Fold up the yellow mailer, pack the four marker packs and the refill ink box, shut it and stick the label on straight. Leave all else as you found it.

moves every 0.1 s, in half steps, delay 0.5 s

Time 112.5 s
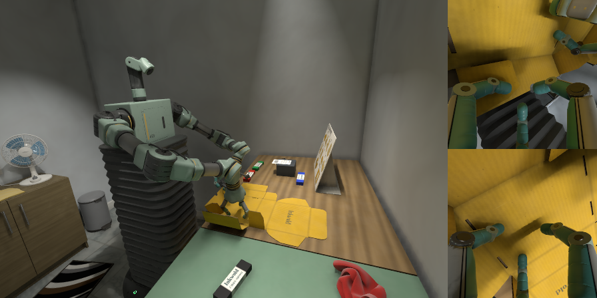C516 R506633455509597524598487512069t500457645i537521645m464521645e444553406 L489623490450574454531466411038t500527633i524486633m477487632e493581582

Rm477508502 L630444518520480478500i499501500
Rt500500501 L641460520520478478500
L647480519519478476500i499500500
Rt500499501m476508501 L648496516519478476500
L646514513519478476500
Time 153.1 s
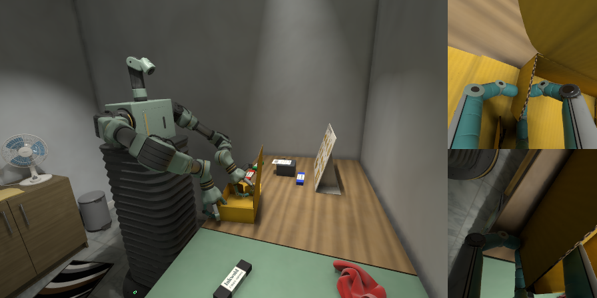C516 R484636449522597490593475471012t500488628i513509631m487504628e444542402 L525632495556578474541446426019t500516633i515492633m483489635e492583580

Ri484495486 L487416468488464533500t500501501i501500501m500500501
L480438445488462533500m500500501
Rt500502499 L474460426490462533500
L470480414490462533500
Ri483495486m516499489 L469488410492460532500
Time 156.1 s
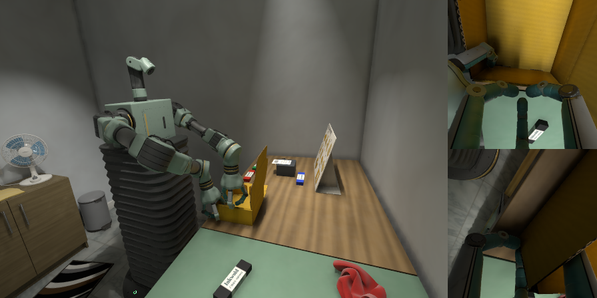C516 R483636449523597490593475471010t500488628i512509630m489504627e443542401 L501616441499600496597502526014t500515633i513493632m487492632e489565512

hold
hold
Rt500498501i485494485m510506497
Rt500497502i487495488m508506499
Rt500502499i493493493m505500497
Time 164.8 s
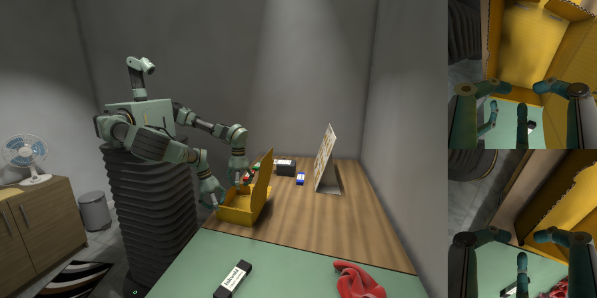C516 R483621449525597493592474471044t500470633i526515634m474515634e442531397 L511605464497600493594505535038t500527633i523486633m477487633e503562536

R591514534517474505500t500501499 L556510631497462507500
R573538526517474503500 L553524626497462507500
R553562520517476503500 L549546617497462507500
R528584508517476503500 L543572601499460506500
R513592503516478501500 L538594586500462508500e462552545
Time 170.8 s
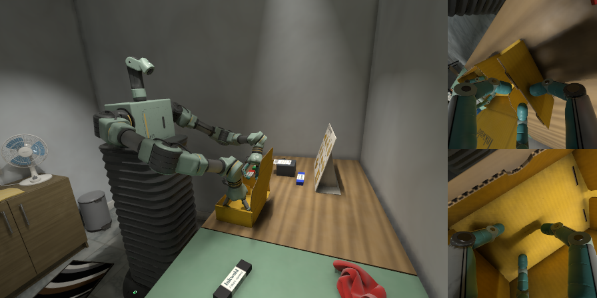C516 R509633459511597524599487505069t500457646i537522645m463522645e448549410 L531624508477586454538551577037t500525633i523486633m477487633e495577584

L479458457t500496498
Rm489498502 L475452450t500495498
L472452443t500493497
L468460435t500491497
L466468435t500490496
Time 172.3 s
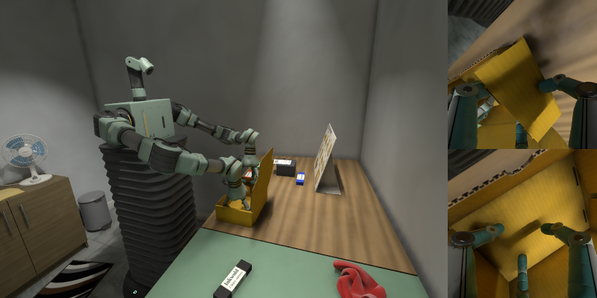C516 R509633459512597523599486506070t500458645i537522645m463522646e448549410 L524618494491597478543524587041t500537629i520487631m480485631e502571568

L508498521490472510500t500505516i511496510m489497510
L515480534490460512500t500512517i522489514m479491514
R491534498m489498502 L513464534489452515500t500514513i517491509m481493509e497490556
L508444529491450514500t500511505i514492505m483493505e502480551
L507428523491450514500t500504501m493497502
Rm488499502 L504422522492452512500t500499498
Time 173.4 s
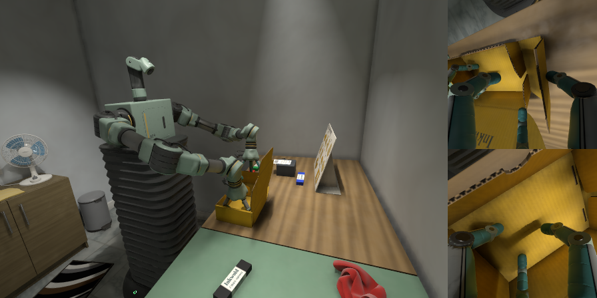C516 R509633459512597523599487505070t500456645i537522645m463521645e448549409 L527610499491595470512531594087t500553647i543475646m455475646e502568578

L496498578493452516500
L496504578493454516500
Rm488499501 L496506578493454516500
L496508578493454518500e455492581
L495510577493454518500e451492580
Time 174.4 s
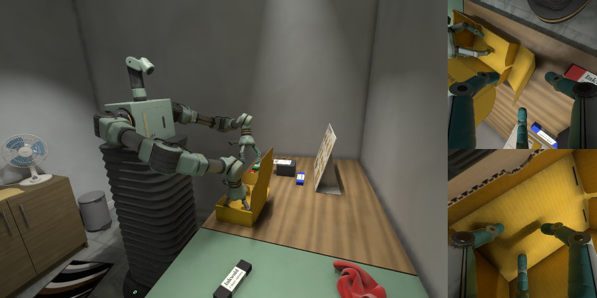C516 R509633459511597523599487506070t500457646i537522645m463521645e448549410 L526599524498590457445534576086t500551646i544474646m456475647e492559610

L500576510492456520500
L501574504492458520500
L498556500493468514500
hold
hold
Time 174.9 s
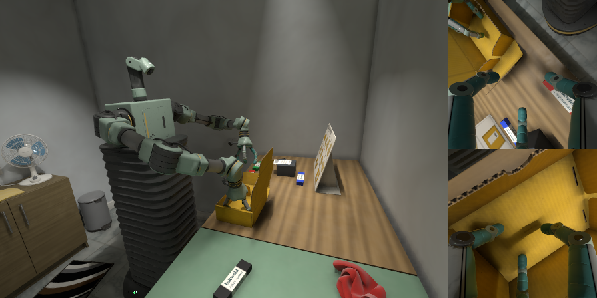C516 R509633459512597523599487506070t500457645i537522645m463521645e448549410 L526605536500588452423531555086t500551646i544474646m456475647e485558620

Rm487500502 L500502498
hold
hold
L491512486498500502500
L482524471496500503500
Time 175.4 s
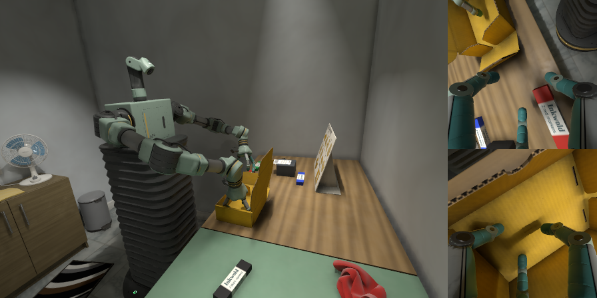C516 R509633459512597523599487506070t500457645i537522645m463521645e448549410 L526618537503585448408523533086t500551646i544474646m456475647e480562622

L470518453493500506500
L465502440489500506500
L462490434487500507500
L461490430487500507500i500500501
L463492430
L463496428i500501501
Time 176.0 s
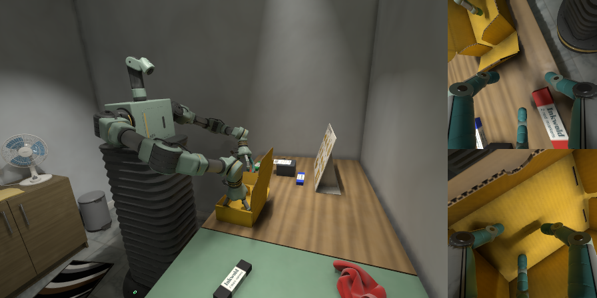C516 R509633459512597523599487506070t500457645i537522645m463521645e448549410 L524620535503585447408523532086t500551646i544474646m456475647e480565621

Rm486500502 L465500428e510538457
L465502428
L465506428i501501500
Rt500499502 L465510432
L469510441
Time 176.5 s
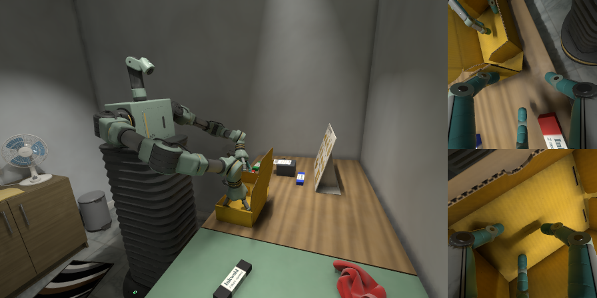C516 R509633459512597523599487506070t500457645i537522645m463521645e448549410 L518620524500581441407521530086t500551646i544474647m456475647e481569617

L473510450t500499500i499501500m502501500
L481506455i499501500m501500500
L487504456t500496500i497503500m504502500
L501498457498500500500t500496500i495503500m505503500
L512496461t500489499i486508498m514508498
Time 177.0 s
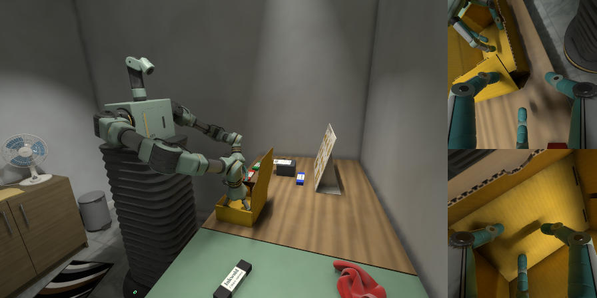C516 R509633459512597523599487506070t500457645i537522645m463522645e448549410 L510620509499580440407521530086t500551646i544474647m456475647e483577607

L522498467t500491499i489506498m511507498
Rt500498501 L523502473498500500500t500493499i492504499m507504499
L522506477t500496499i496502500m503502499
L518508478502500500500i497501500
L514510481511500496500
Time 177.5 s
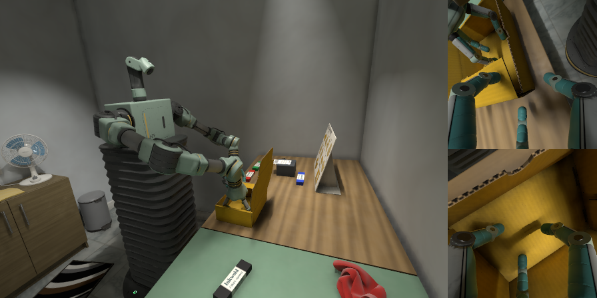C516 R509633459511597523599487506070t500458646i537522645m463522645e448549410 L507621501499580440407521530079t500548646i542476647m459476647e484580602

L509514484522500489500t500499499m501500499
L505518485532500485500
L501520487537498482500i499499500m502499499
L502522489537498482500m501499500
L501522494537500480500
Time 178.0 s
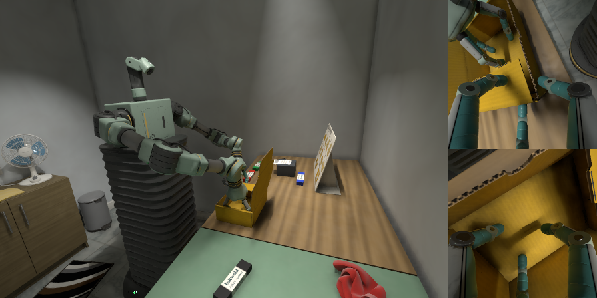C516 R509633459512597523599487506070t500457645i537522645m463522645e448549410 L512622496499579439407522529057t500538645i533483645m469483644e487581596

L501524496537500482500i500501500
L500524498535500483500
L500522500531500483500t500496499i499502499m500501499
L501520504526500487500m501501499
L501520506522500487500i498502499m502501499
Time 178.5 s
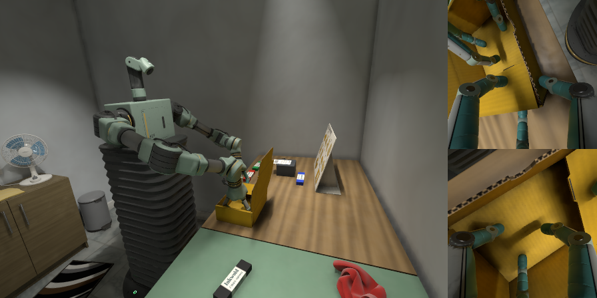C516 R509633459512597523599487506070t500457645i537522645m463522645e448549410 L512625494507590456409524534058t500539644i532482645m470483643e492580586

L502518508520500490500t500496499i497502499m503501499
Rm485499502 L502518510516500490500i496503499m503501499
L503516514515498493500m502501499
L501514514513500493500t500497499i496503498
L499514515513500493500
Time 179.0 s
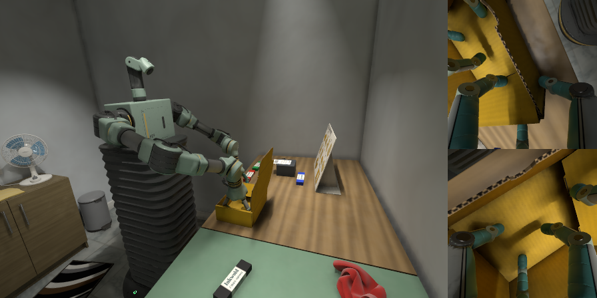C516 R509633459512597523599486506070t500457645i537522645m463522645e448549410 L512629495516595474411525539057t500538644i532483644m470483643e495579579

L500514512509500496500t500498499m501501499
L500514508e493512497
Lt500499499i496501499
Rt500498502
Lt500501499i497500498m499499499
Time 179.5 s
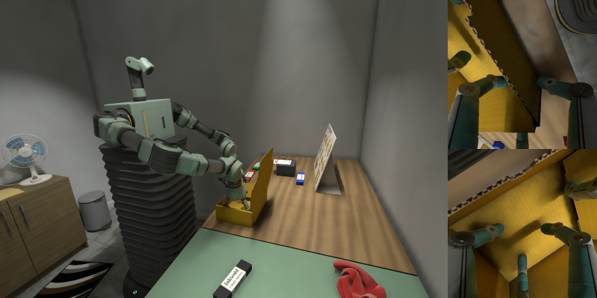C516 R509633459512596523599486506070t500457645i537522645m463522645e448549410 L513632497522596485413526541052t500536643i531484644m473484642e495580576

hold
hold
Lt500501500m500500499
Lt500501500i497501499m500500499
Lt500500499
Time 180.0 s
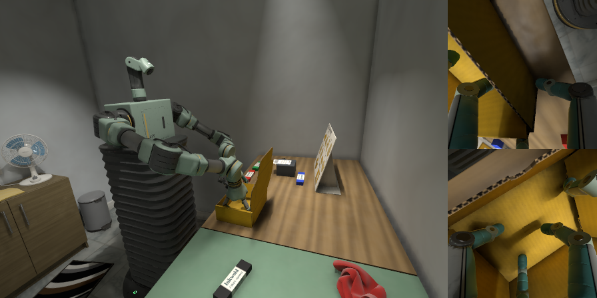C516 R509633459512596523599486506070t500457645i537522645m463522645e448549410 L512634499523597488413526542049t500533641i531483643m474485641e494581575

Li496502498m500500499
Lm500500499
Rt500498501 Lt500500499
Li495502498m500500499
Lt500499499m501500499
Lt500499499i495502497
Lt500499499m501501499
Lm500501499
Lt500500499i494503497m501501498
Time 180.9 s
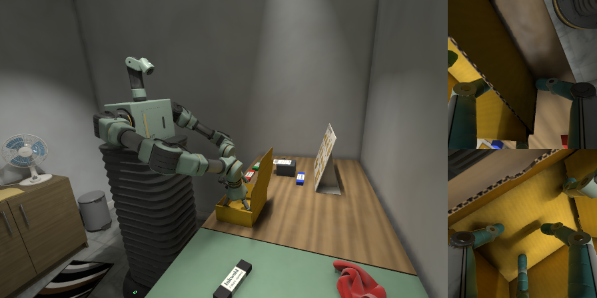C516 R509633459512596523599487506070t500457645i537522645m463521645e448549410 L512634499523597488413526542050t500533639i531483640m473485638e494581575

Lt500499499
Lt500499499i494503497
Lt500499499i493503497m500500499
Rm484499502 Lt500497497i491504493m502501496
Lt500497496m502501496
hold
Li490505494
Lm501501499
hold
Lt500498499i490505494
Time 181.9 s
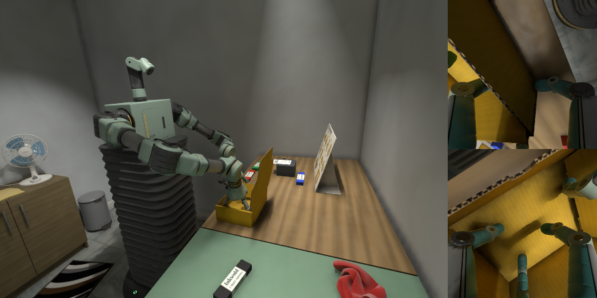C516 R509633459512596523599486506070t500457645i537522645m463521645e448549409 L512635499523597489413526542047t500530635i532482638m476487633e494581575

R491530498 Lt500496499i488506493m503501499
R491516498m484500502 Li487506493
R491500498t500499502 L503494504t500495499m503502499
R491482498 L501494504t500495498i486506492m503502499
R491466498502500500500t500502497i496498495m496497497 L495492507t500495498i485507492m503502499
R493452497500486498500t500508491i490494487m509495488 L489492508t500496498m503502498
R494442501497472495500t500511487i490494488m512498493 L483492508m506502497
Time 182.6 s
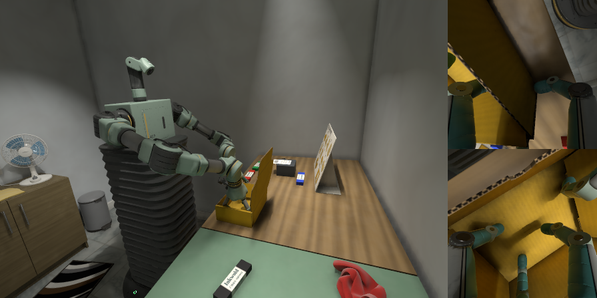C516 R509633459512596523599486506070t500457645i537522645m463521645e448549409 L512635499523597489413525543044t500529633i531483636m478488631e494582575

R494442501492458491500t500510490i491494493m513497490 L485494505t500494498i488507494m508503496
R496444501490452490500t500508494i491495498m512495494 L487496505m509503496
R498446500488450490500i489494499m511495495e511464504 L490498502t500494498i487507493m510504495
R500446502488450492500i489494499m509495498 Lt500493497
R501446504488450492500t500502500i495497500m511494500 Li487507493m511505494
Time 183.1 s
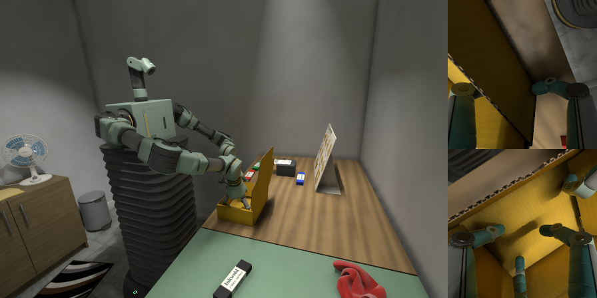C516 R509628459512596524599486509058t500463641i530517637m464518640e448545407 L512635500523597489413525542036t500526631i526485634m480490630e494581576

R502446510490450492500t500505500i496497500m509495500 Li486507492m512505493
R505450515490450492500t500508500m505497500
R509454523491450494500t500503499i496498498m504498497 Lt500492497i486508492m513506492
R514462530491450494500t500508495i488493491m512493491
R517470535491450494500t500504500i500500501m501500500 Lt500491496i486507492m513507491
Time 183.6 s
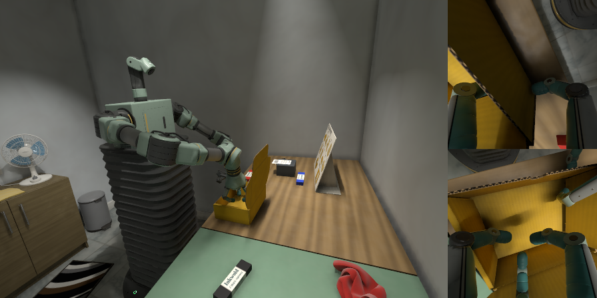C516 R508619459511597521591482537032t500473633i517510633m478513633e448539406 L510635500523597489413526542034t500525632i524486634m481490630e494581577

R521478543491450494500i503502503
R521486545491450494500i505503504m496503504
R522492547491450494500t500502501i503502501m498501502
R522496547491450496500
R522496547491450496500 Li487507493m513507490
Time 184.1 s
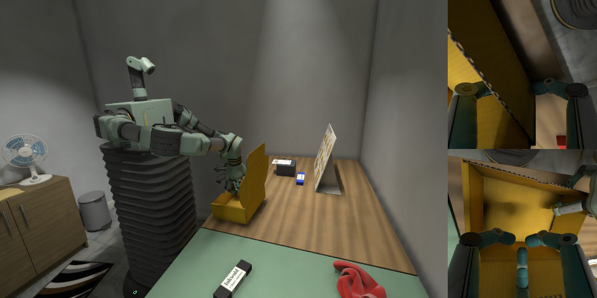C516 R510610462509598518572481566013t500480631i510506630m489506630e451534409 L510635500523597489413525542032t500524632i523487634m482490629e493581577

R522498547491450496500
R522498547491448496500
R522498547491448496500
R522496547493448495500
R522496547493450495500 Li488506494m513508489
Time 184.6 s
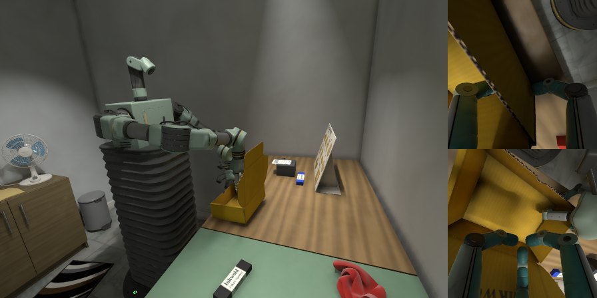C516 R515607471507599514542484589013t500485632i513507632m488507633e458534420 L510635500523597489413525542031t500524632i523487633m482490629e493581577

R521498545493450497500
R521498545491450498500
R521498545493450497500
R522498547493448497500
R521502545493448497500
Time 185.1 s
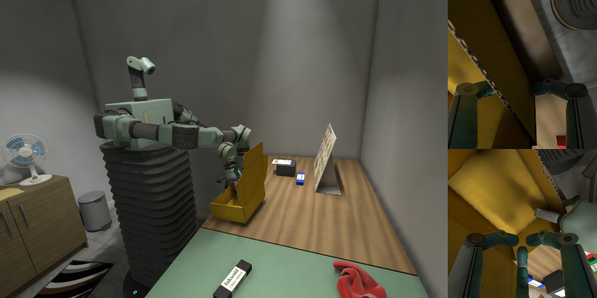C516 R519607479505599511512489599014t500485632i513508632m488507633e462536430 L510635500523597489413525542030t500524632i522487633m482490629e493581577

R519508541493448497500
R512520528494450499500
R506534517494452499500 Li489506494m514506488
R501538506496464499500
R498536502
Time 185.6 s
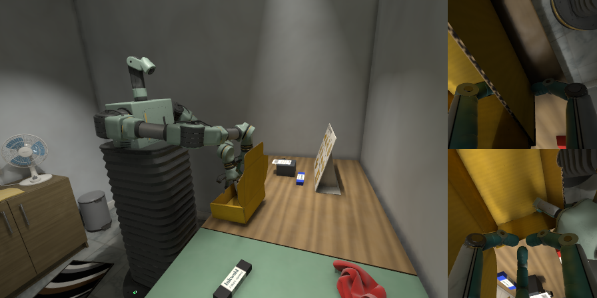C516 R525607489503600507474494596014t500485632i513508632m488507633e466539446 L510635500523597489413525542029t500523632i522487634m482492628e493581577

R496526499 Li490506495
hold
R496504499
hold
Lt500494498i489507494m512504492
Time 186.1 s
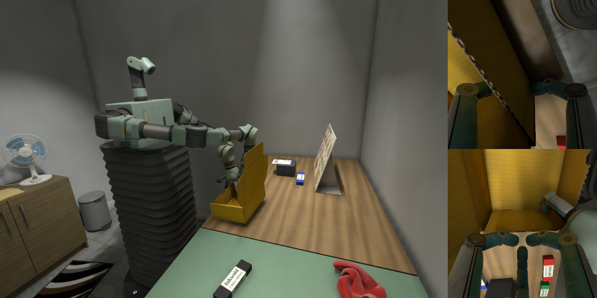C516 R527613494501600504446498584014t500485632i513508632m488507633e467544455 L510635500523597489413525542029t500523632i522487634m483492628e493581577

hold
hold
Lt500493496i486509492m514505490
R495496497 L496496501t500491495i484510490m515506488
R493496497 L494496501t500492496i485509491m514505489
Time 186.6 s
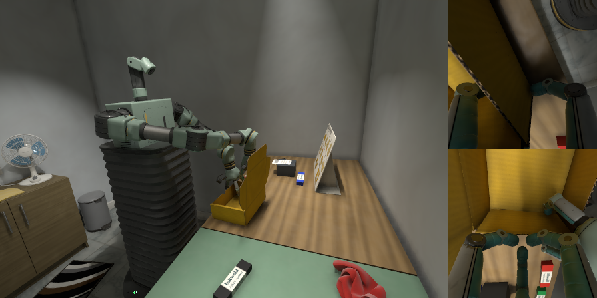C516 R527616494502600504444498583013t500485632i513508632m488507633e467545455 L510635500523597489413525542027t500522631i523487634m484493625e493581577

Lt500494497i488506493m512504491
Li489505494
R495496497 Lt500493496i487507492m513505490
Lt500495497i489505494m512504491
hold
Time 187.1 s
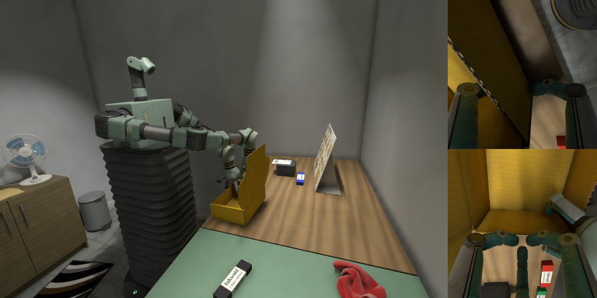C516 R527616494502600504444498583013t500485632i513508632m488507633e467545455 L510635500523597489413525542026t500521631i522488634m485493625e493581577

hold
Lt500497499i494503497m506502496
Lt500500501i499500500m501500500
Lt500502500i501499500m499499500
Lt500503500i501499500m498499500
hold
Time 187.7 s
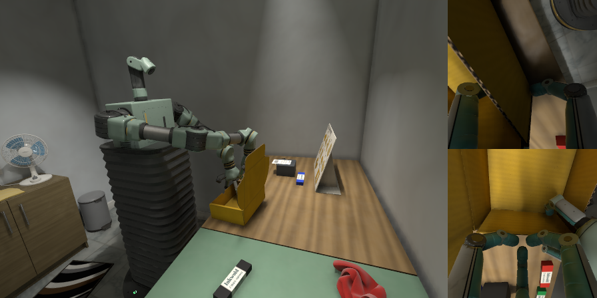C516 R527616494502600504444498583013t500485632i513508632m488507633e467545455 L510635500523597489413525542026t500521631i522488634m485493625e493581577

hold
R496500499500504500500 Li499500499
R496506499500510500500
R496512499500518500500
R493514497500520500500 Li498499499m502500498
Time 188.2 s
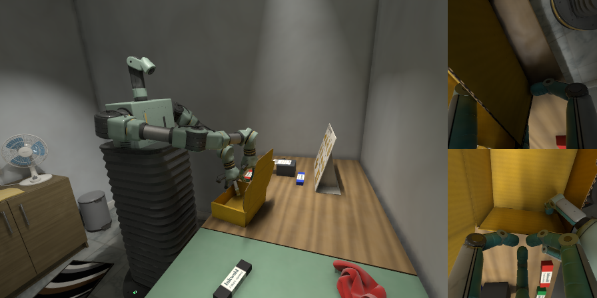C516 R527616494502600504444498583013t500485632i513508632m488507633e467545455 L510635500523597489413526542031t500524631i525487635m483492627e493581577

R493516497500518500500
R493516497500512500500
R495516497 L502498502500508500500i498500499
L509498504500520498500i497500498
Ri501500502 L512500508500526498500i496500498m503500498
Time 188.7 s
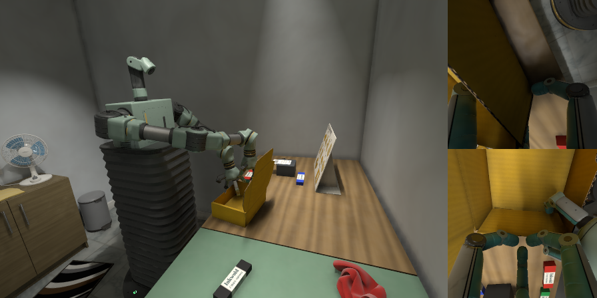C516 R527617494502600503450498587013t500485632i513508632m488507633e466546455 L510635500523597488413526542033t500525631i526487635m482492626e493581577

Rt500498502 L509498506i494500497
Rt500497503i502500503
L502496500500504500500i493500497
Rt500496503 Li492499497m502500499
Ri503500504
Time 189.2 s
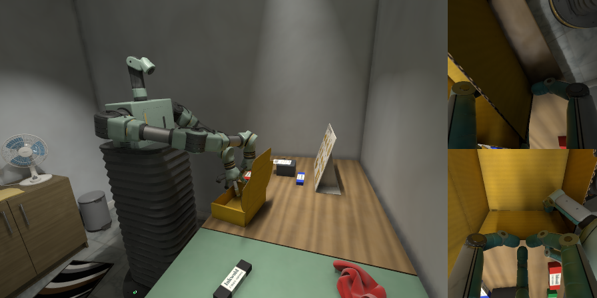C516 R527619493502600503455498589012t500487631i512508631m488507633e466547456 L511636501522597487417526549035t500525631i528487635m482492626e493581578

Rt500496504i504500504 Li492499497
Rt500496504 Li492499496m502499500
Rt500496504 Li491499496
R495506497i505501504 Lt500496501i501495500m494494508
Rt500495504 Li502495500
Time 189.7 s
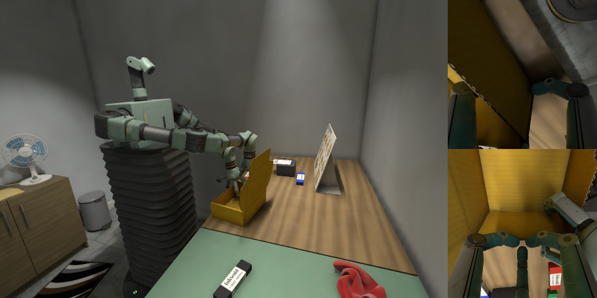C516 R527619494502600503455498589012t500486631i511507631m488507633e466547456 L511636502522597486419526553033t500525631i527487635m483492625e493581579

R495504497 L498494500t500496501i503495501m494496506
Rt500495504i506501504 Lt500498499i495501498m502502500
Ri506502504 Lt500492495i484507493m513508493
Rt500495504i506502504 Lt500487490i475512485m520511486
Ri505503504 Lt500486490i476513484m517510487
R493506497t500496504i505503504 Lt500485493i480510484m517509490
Lt500486494i481509484m517508490
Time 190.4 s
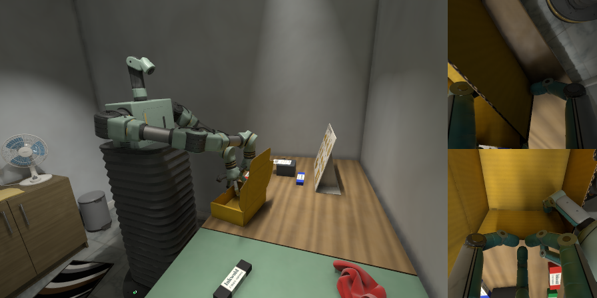C516 R527619494502600503455498589012t500485632i512506632m488507633e466547456 L511635501522597486419526553039t500522633i530484636m477487632e493581579

Ri505504504
Lm518507488
Rt500498503 Li485506487
hold
Ri503504503
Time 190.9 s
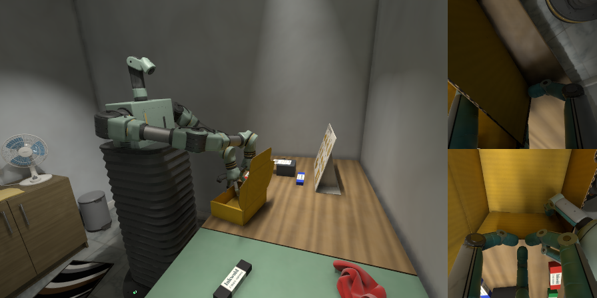C516 R527619494502600503455498589014t500484633i513506633m488507633e466546456 L511636502521597487419525553025t500518629i522489634m484492629e493581579

Rt500498503
hold
Rt500499502i503504502
hold
Lm518506487
R492506502i502503502
R494502499t500499502
Ri502502502
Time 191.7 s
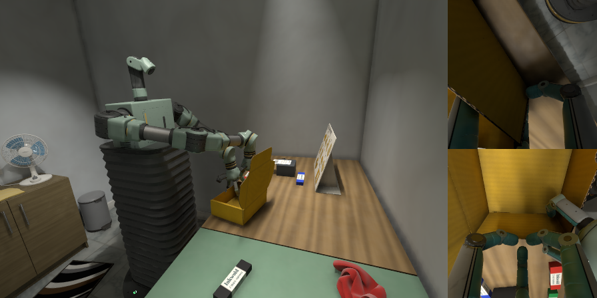C516 R527619493502600503455498589015t500484633i514507633m488507633e466546456 L511636502521597487419525553020t500515630i520491632m485493630e493581579

R496502499
Ri502501502
Rt500499501
Ri502500501 Lt500491495i485506488m518506486
Ri501500501
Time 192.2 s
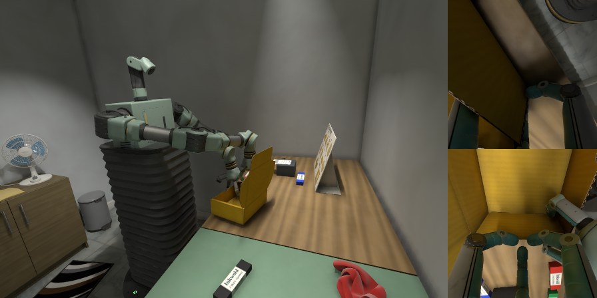C516 R527618493502600503455498589015t500485633i514509633m488507633e466546456 L511636502521597487419525553019t500515629i520490632m486493630e493581579

Ri501500501
Ri501500501
Ri501499501
Rt500500501
hold
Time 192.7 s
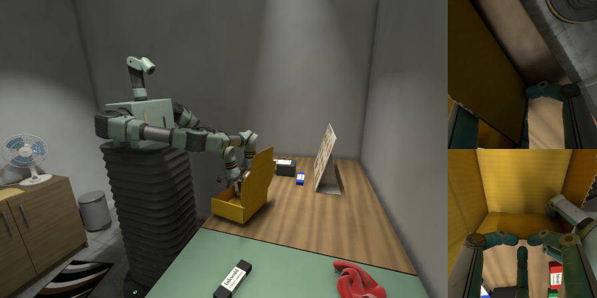C516 R528618493502600503455498589015t500484633i514509633m488507633e466546456 L511636502521597486419525553019t500514629i520490632m486493629e493581579

Ri501499501
R494510499
R494514499t500500501i501499501 Lm518506485
R494518499t500500501
R494518499t500499501
hold
Ri502499503
Li486507489m519506484
Rt500497503i503499504
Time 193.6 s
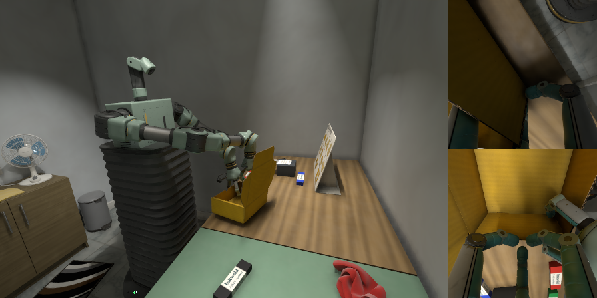C516 R528619493502600503455498589013t500486632i513508632m488507633e466547456 L511636502521597486419525553019t500514629i520490632m486492630e493581579

Rt500497504
hold
Rt500496504i504500505
hold
Rt500496505i505500505
